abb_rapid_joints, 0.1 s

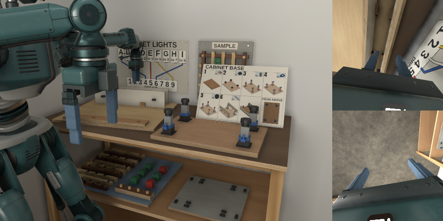R joints 101 48 -90 89 -83 98 -138, 502 -265 272, 0 0 -100, 0 100 0, 110. L joints 99 70 99 45 75 80 72, 32 806 149, -1 0 -100, -10 100 0, 48. Torso joints 419. Base. Camera 827 -706 462, -35 89 -29, 93 37 0
T_ROB_R: MoveAbsJ [100.8,48.3,-90.0,89.4,-82.8,98.1,-138.3], vmax, fine, tool0;
T_ROB_R: g_MoveTo 110.0;
T_ROB_L: MoveAbsJ [99.2,70.2,99.0,45.2,74.7,79.5,71.9], vmax, fine, tool0;
T_ROB_L: g_MoveTo 48.0;
Set_torso [419.4];
Set_base [0.0,0.0,0.0];

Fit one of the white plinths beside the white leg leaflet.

T_ROB_R: MoveAbsJ [100.8,48.2,-90.0,89.4,-82.8,98.1,-138.3], vmax, fine, tool0;
T_ROB_L: MoveAbsJ [95.6,73.1,108.4,44.2,70.9,74.6,71.6], vmax, fine, tool0;
T_ROB_L: g_MoveTo 29.9;
Set_base [0.2,-0.1,0.0];
